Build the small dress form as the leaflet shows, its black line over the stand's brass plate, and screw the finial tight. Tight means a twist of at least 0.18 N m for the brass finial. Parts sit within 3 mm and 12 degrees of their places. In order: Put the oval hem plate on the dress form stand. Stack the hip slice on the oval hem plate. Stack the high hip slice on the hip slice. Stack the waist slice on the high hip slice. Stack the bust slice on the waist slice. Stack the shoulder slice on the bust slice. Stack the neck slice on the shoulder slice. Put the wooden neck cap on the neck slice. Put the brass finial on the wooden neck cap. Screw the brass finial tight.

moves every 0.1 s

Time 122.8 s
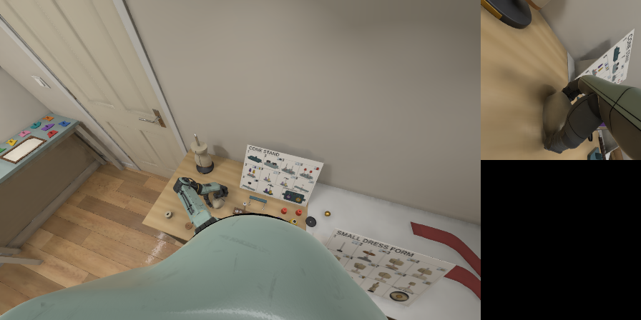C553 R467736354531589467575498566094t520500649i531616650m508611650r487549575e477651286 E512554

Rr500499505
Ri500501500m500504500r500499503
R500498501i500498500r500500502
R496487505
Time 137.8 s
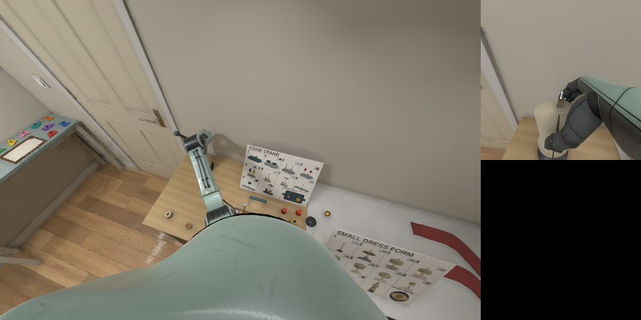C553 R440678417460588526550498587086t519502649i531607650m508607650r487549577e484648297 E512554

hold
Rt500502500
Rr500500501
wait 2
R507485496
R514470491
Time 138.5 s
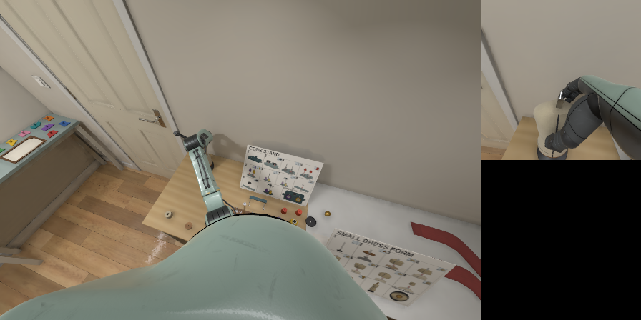C553 R441676416460588526550498587084t519504649i531607650m508608650r487548580e485649296 E512554

R518462486
R516462481t500502500i500498500m500498500
R507476471500497500500i500499500m500499500
R496493461500495500500t500506500i499497500m500497499r500500498
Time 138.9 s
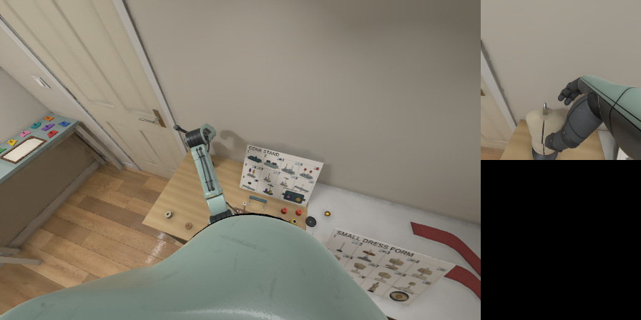C553 R447661408459588526549497587082t519505649i531606650m508607650r487548580e487651292 E512554

R487508456500494500500t500502500i500497500m500498500r500500501
R482517457501493500500t500505500i500495500m500495500r500500501
R481523459500492500500t500504500i500495500m500495500r500500501
R481526461500492501500t500504500i500495500m500495500
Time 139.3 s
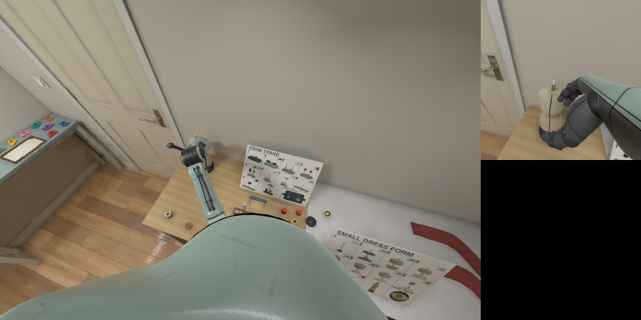C553 R440667389457587523540496592073t520510649i531602650m508602650r487548580e491657277 E512554

R481529464499492501500t500504500i500496500m500495500
R481531467499492501500t500504500i500495500m500495500
R480532468499492501500t500504500i500496500m500495500
R479533468499492501500t500504500i500496500m500496500
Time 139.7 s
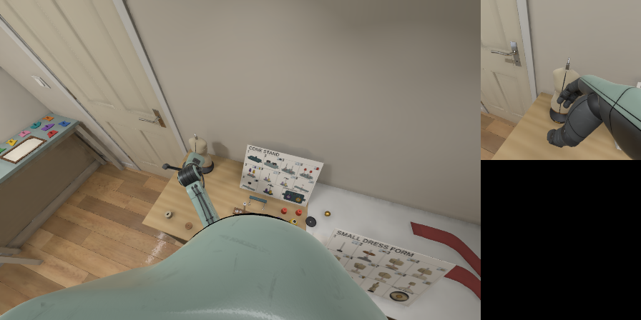C553 R432679375454587518530496595064t520514649i531597650m508597650r487548580e496661264 E512554

R479533469499492501500t500504500
R480532470500492501500i500498500r500500499
R480532469500491501500t499500500r499500500
R480531467499491501500t500501500m500499500r500500501
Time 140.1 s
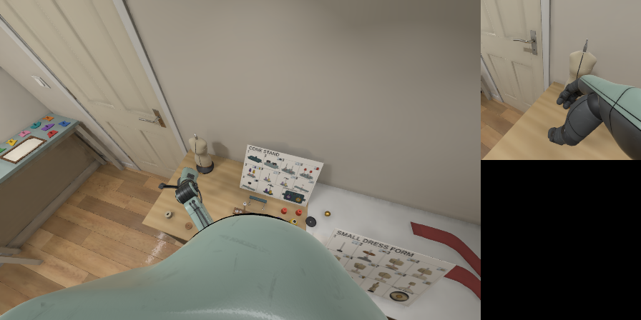C553 R422695359452587511517497599056t519518649i531593650m508594650r486548579e500662255 E512554

R480529466499492501500r500500501
R480528466499492500500
R480529466499491500500
R480529467499492500500
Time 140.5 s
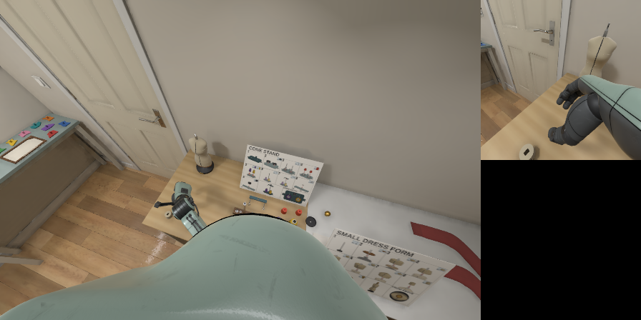C553 R414706346451587505506498600055t519519649i531593650m508593650r486548580e504662250 E512554

R481531470498493500500
R482533474498494500500
R484532482499496500500
R487527491500497500500
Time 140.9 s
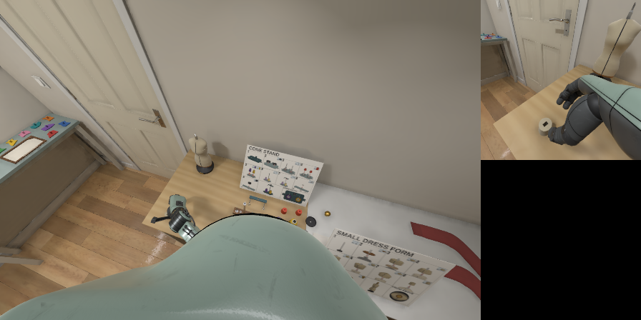C553 R405722332452588498496500600055t519519649i531593650m508593650r486548580e504662250 E512554

R493516497
hold
hold
hold
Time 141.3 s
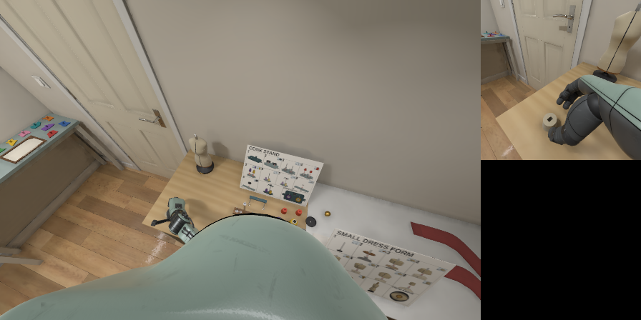C553 R403726332452587497494500600055t519519649i531593650m508593650r486548580e503662251 E512554

R494511499
R488521499
R487522500
R490517500
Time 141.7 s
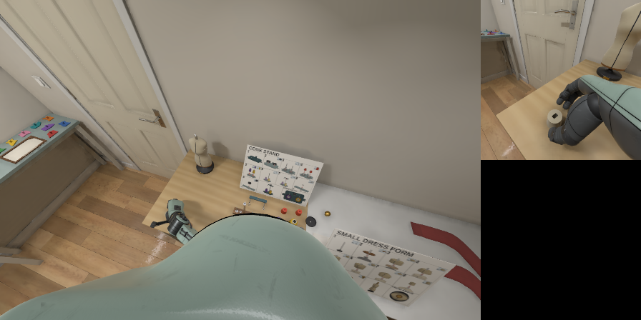C553 R400733331452587497494500600055t519519649i531593650m508593650r486548580e500662254 E512554

R495509499
hold
Rm500501500
Rt500502500i500498500m500499500
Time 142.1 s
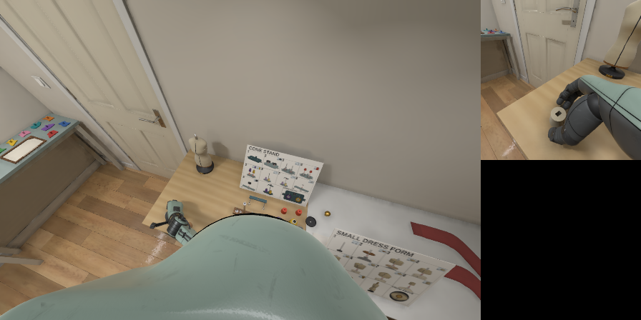C553 R398736331451587497494500600055t519519649i531593650m508593650r486548580e498662255 E512554

Rt500505500i500495500m500495500
Rt500508500i500492500m500492500
Rt500510500i500490500m500489500
R500500500t500511500i500489500m500489500
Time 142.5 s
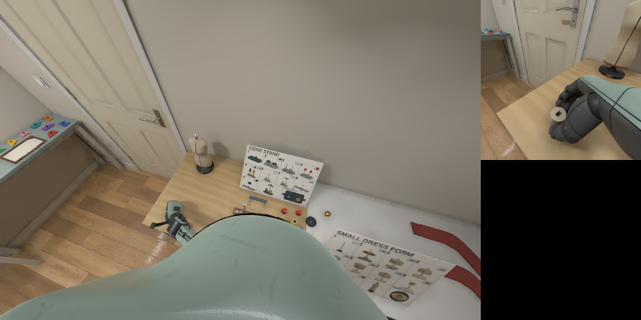C553 R398736331452587497494500600040t520526649i531585650m508586650r486548580e498662255 E512554

Rt500509500i500495500m500495500
Rt500499500m499500500
Rt500503499i499499499m500499499r500500499
Rt501507498i499496499m500496499r500500496
